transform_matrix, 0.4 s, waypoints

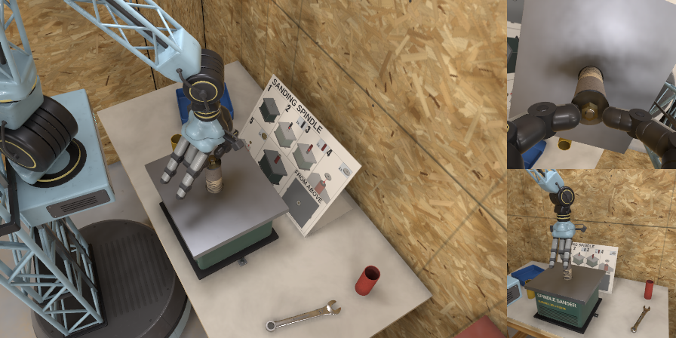R 427 -139 320, 0 0 -100, -91 -40 0, 21, tips 0 -23 158, 30 125 157, 0 21 160, -30 122 159. Camera 265 -768 1183, 23 53 -81, 93 -37 2
matrix: 0.404 -0.915 0.001 0.427 -0.915 -0.404 0.005 -0.139 -0.004 -0.003 -1.000 0.320; gripper: 0.021; thumb: 0.000 -0.023 0.158; index: 0.030 0.125 0.157; middle: 0.000 0.021 0.160; ring: -0.030 0.122 0.159

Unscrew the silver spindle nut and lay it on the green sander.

matrix: 0.424 -0.906 0.001 0.428 -0.906 -0.424 0.005 -0.139 -0.004 -0.003 -1.000 0.320; gripper: 0.012; thumb: 0.000 -0.018 0.158; index: 0.030 0.124 0.157; middle: 0.000 0.016 0.160; ring: -0.030 0.124 0.157
